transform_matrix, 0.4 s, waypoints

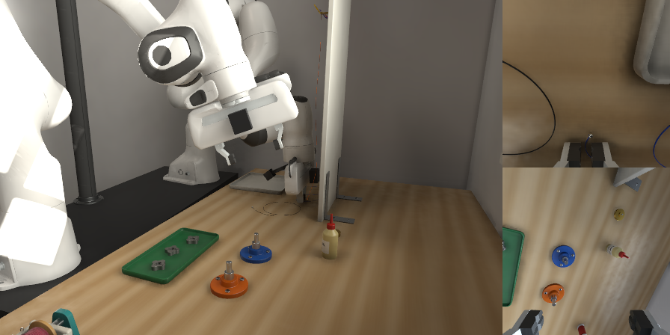R 478 -225 991, 31 10 -94, 91 25 33, 80. L 507 117 794, 10 -1 -100, 4 100 0, 9. Camera 688 -840 1118, -32 92 -24, 94 33 0
right matrix: -0.267 0.912 0.311 0.478 0.964 0.247 0.102 -0.225 0.016 0.327 -0.945 0.991; gripper: 0.080
left matrix: -0.994 0.045 0.099 0.507 0.044 0.999 -0.005 0.117 -0.099 -0.001 -0.995 0.794; gripper: 0.009

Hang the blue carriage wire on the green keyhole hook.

left matrix: -1.000 0.005 0.004 0.511 0.005 1.000 -0.001 0.116 -0.004 -0.001 -1.000 0.794; gripper: 0.010
